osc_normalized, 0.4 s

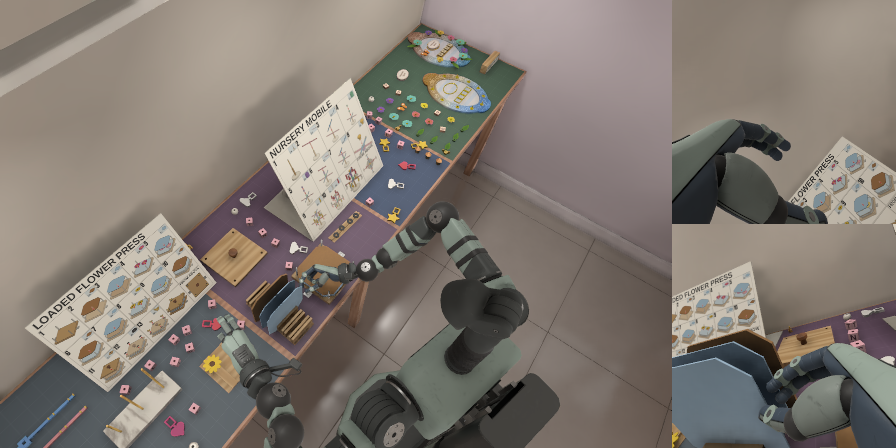R 514 98 107, -5 94 -34, 100 5 1, 11, tips 12 28 104, 20 52 106, 5 51 105, -8 34 55. L 421 370 385, 71 0 -70, -70 0 -71, 63, tips 13 -2 105, 20 -77 105, 5 -77 105, -8 -34 55. Base. Camera 29 432 1407, 40 -36 -84, -62 -78 4

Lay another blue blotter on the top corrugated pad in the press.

[-0.015, 0.088, -0.030, 0.004, 0.003, 0.020, 0.71, 0.000, 0.000, 0.000, 0.000, 0.000, 0.000, 0.000, 0.000, 0.000, 0.000, 0.000, 0.000, 0.000, 0.000, 0.000, 0.000, 0.000, 0.000, -0.57, 0.000, 0.000, 0.000, 0.000, 0.000, 0.000, 0.000, 0.000, 0.000, 0.000, 0.000, 0.000, 0.000, 0.000, 0.000]
